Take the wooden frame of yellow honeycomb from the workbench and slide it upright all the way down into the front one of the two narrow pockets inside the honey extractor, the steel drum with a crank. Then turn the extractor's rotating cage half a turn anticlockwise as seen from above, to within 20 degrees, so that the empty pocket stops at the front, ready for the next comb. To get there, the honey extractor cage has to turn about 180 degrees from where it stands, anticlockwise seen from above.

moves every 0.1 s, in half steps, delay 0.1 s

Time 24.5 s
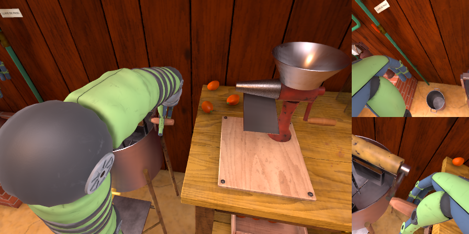C540 R476629386480597486516517597059t515504646i523578644m506578644e465540281 L343583396500600500545500411118t515527641i523390644m506390644e322541282

R506470503
R506464501
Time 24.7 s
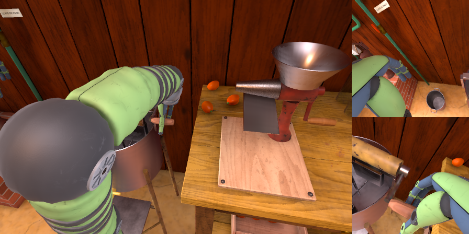C540 R477628387480597486516517597060t515503646i523578644m506579644e465540282 L343583396500600500545500411118t515527641i523390644m506390644e322541282

R508458503
R509450505
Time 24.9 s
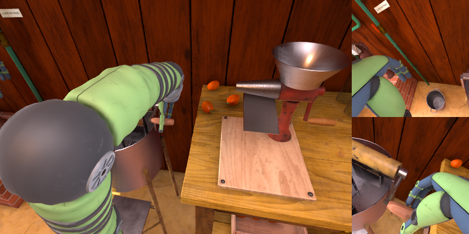C540 R477626387480597486516517597060t515503646i523578644m506579644e465540281 L343583396500600500545500411118t515527641i523390644m506390644e322541282

R513436508
R515424508
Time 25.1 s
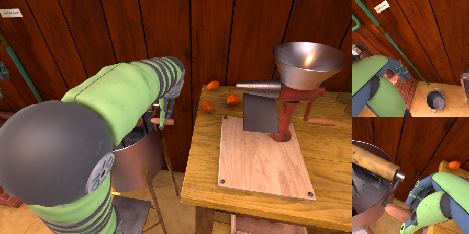C540 R478623388480597486516517597060t515503646i523578644m506579644e465540281 L343583396500600500545500411118t515527641i523390644m506390644e322541282

R517416509
R515418508
